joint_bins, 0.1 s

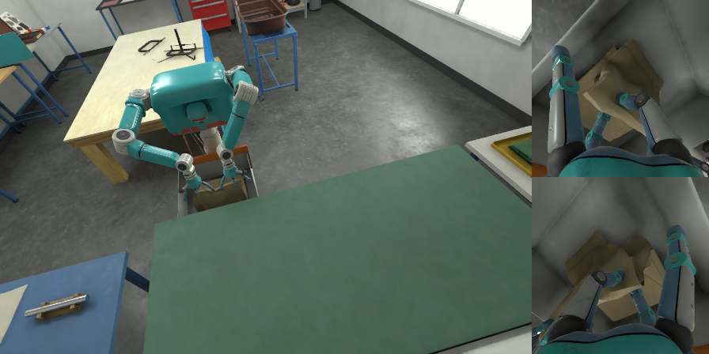R joints 86 30 -95 84 -102 64 68, 512 -78 191, 19 1 -98, -97 -14 -18, 4, tips 0 0 121, 79 0 121, 0 18 121, -76 0 122. L joints 108 27 -129 90 -78 36 84, 499 118 188, 17 0 -99, 98 13 17, 4, tips 0 1 121, 83 0 119, 0 -17 121, -75 0 122. Torso joints 382. Base. Camera 1363 238 1190, -65 4 -76, 20 97 -12

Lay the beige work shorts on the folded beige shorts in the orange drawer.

126 129 126 134 123 127 135 0 128 128 128 128 128 128 128 128 128 128 128 128 126 129 129 135 115 129 141 0 128 128 128 128 128 128 128 128 128 128 128 128 128 128 128 128
